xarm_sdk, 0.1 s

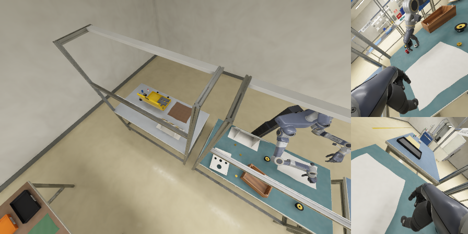R 553 -7 959, 0 0 -100, 76 65 0, 29, tips 15 16 124, 15 77 125, 6 44 74, -10 40 66, -21 39 60. L 430 282 1055, 0 1 -100, -65 76 0, 28, tips 15 -17 124, 16 -76 126, 6 -43 74, -10 -40 66, -22 -39 59. Base. Camera 305 -1440 2501, -51 10 -86, 23 97 -3
right.set_servo_cartesian([553.0, -7.5, 959.5, -179.9, 0.2, 130.3])
right.set_gripper_position(257)
right.move_thumb(14.7, 16.3, 124.1)
right.move_index(15.1, 77.0, 124.9)
right.move_middle(6.1, 43.6, 73.7)
right.move_ring(-9.7, 40.2, 65.8)
right.move_little(-21.4, 39.1, 59.7)
left.set_servo_cartesian([430.4, 282.2, 1054.9, 179.8, 0.3, -139.8])
left.set_gripper_position(247)
left.move_thumb(15.4, -17.0, 124.2)
left.move_index(15.7, -76.5, 125.6)
left.move_middle(6.2, -43.4, 73.6)
left.move_ring(-9.6, -40.2, 65.7)
left.move_little(-21.5, -39.3, 59.4)
base.move(0.0, 0.0, 0.0)

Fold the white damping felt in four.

right.set_servo_cartesian([548.8, 5.7, 915.8, -180.2, -0.1, 133.8])
right.set_gripper_position(280)
right.move_thumb(14.3, 14.7, 124.0)
right.move_index(14.8, 78.9, 124.8)
right.move_middle(6.1, 44.2, 73.9)
right.move_ring(-9.8, 40.8, 65.9)
right.move_little(-21.2, 38.9, 60.0)
left.set_servo_cartesian([423.8, 271.4, 1042.2, 179.8, 0.2, -148.8])
left.set_gripper_position(285)
left.move_thumb(15.2, -13.7, 124.4)
left.move_index(15.7, -79.4, 125.8)
left.move_middle(6.2, -43.4, 73.9)
left.move_ring(-9.7, -40.3, 66.0)
left.move_little(-21.4, -39.4, 59.8)
